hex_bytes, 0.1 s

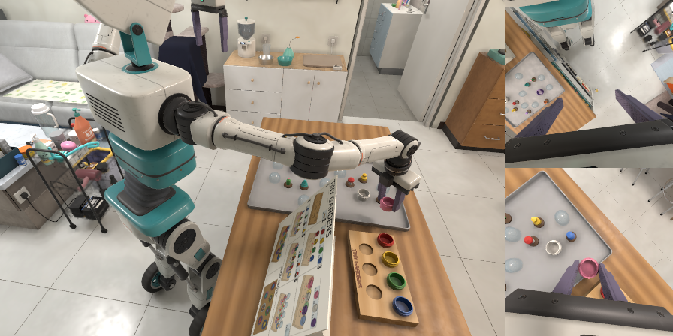R 448 674 649, 21 97 12, 50 0 -87, 48. L -159 313 1139, 0 100 0, -77 0 64, 128. Base. Camera 781, 0 63 78, 100 0 0

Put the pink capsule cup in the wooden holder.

77C82E7E0827814725B8E800800800800800800000800800800
